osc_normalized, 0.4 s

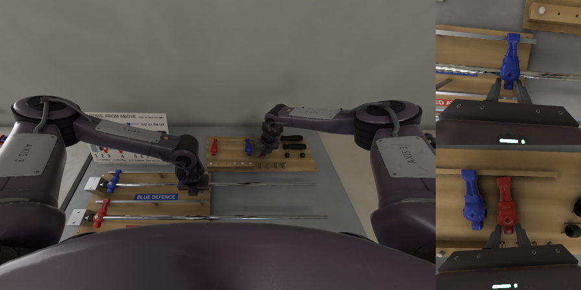R 529 -234 18, -4 0 -100, 11 -99 0, 31. L 319 89 81, 0 0 -100, 0 -100 0, 31. Base. Head 0 56. Camera 128 -1 711, 56 0 -83, 0 -100 0

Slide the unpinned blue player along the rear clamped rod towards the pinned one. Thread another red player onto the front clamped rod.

[-0.005, 0.000, -0.005, 0.000, -0.011, 0.001, 0.81, -0.003, 0.003, -0.005, 0.000, 0.000, 0.000, 0.74, 0.000, 0.000, 0.000, 0.000, 0.000]
